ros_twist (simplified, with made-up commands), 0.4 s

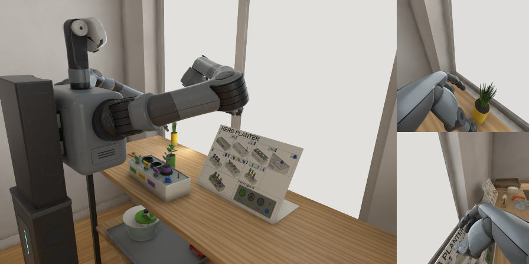R 572 -233 371, 70 10 -71, 14 -99 0, 30, tips 17 24 124, 26 70 125, 6 70 125, -13 40 67. L 749 401 121, 45 -36 -82, -52 -85 9, 48, tips 17 -2 124, 27 -90 125, 6 -44 75, -13 -40 67. Camera -349 -885 616, 71 65 -29, 68 -73 3

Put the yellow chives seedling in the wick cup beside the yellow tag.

right_twist: {linear: {x: 0.000, y: 0.000, z: 0.000}, angular: {x: 0.00, y: 0.00, z: 0.00}}
right_gripper: {position: 0.030}
right_thumb: {thumb_x: 0.000, thumb_y: 0.000, thumb_z: 0.000}
right_index: {index_x: 0.000, index_y: 0.000, index_z: 0.000}
right_middle: {middle_x: 0.000, middle_y: 0.000, middle_z: 0.000}
right_ring: {ring_x: 0.000, ring_y: 0.000, ring_z: 0.000}
left_twist: {linear: {x: 0.021, y: -0.013, z: -0.020}, angular: {x: 0.02, y: -0.02, z: 0.00}}
left_gripper: {position: 0.043}
left_thumb: {thumb_x: 0.000, thumb_y: -0.009, thumb_z: 0.000}
left_index: {index_x: 0.001, index_y: 0.008, index_z: 0.000}
left_middle: {middle_x: 0.000, middle_y: 0.000, middle_z: 0.000}
left_ring: {ring_x: 0.000, ring_y: 0.000, ring_z: 0.000}
